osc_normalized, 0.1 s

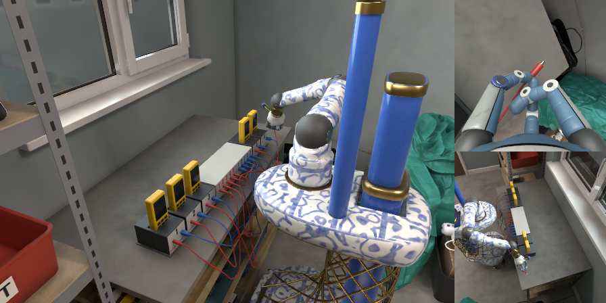R 387 -579 808, 25 -55 -80, -82 -55 12, 7, tips 0 -5 143, -18 -10 95, -3 9 145. Base. Camera -128 922 1501, 42 -78 -47, -89 -46 -4

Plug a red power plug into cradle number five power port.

[-0.044, 0.020, 0.032, 0.058, -0.071, 0.128, 0.87, 0.000, 0.000, 0.000, 0.000, 0.000, 0.000, 0.000, 0.000, 0.000, 0.000, 0.000, 0.000]
